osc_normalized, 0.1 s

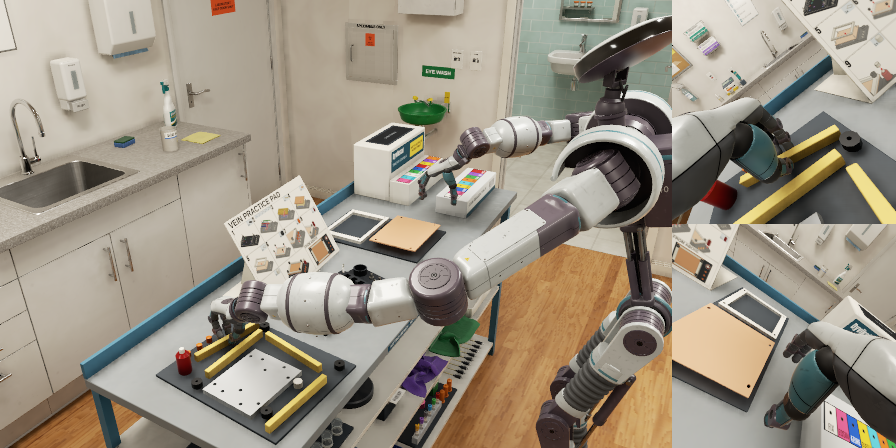R 632 -272 131, 0 0 -100, 100 -1 0, 100, tips 22 -2 153, 30 119 155, 6 119 154. L 853 661 37, 22 -4 -97, -95 20 -23, 11, tips 21 -41 153, 34 -71 155, 9 -73 154. Base. Camera -117 1633 1023, 48 -76 -44, -85 -52 -3

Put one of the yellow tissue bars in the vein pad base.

[0.000, 0.000, 0.000, 0.000, 0.000, 0.000, -0.68, 0.000, 0.000, 0.000, 0.000, 0.000, 0.000, 0.000, 0.000, 0.000, 0.000, 0.000, 0.053, 0.000, 0.000, 0.000, 1.00, 0.000, 0.000, 0.000, 0.000, 0.000, 0.000, 0.000, 0.000, 0.000, 0.000, 0.000, 0.000]
